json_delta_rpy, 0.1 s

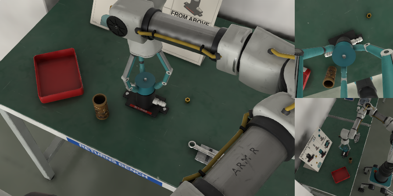R 532 6 101, 0 0 -100, -78 -62 0, 50, tips 0 -32 199, 27 16 200, -27 16 199. Base. Camera 39 -253 845, 50 26 -83, 45 -89 0

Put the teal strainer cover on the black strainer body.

{"arm": {"position": {"x": -0.3, "y": -0.5, "z": -1.1}, "grip": 0.20}}
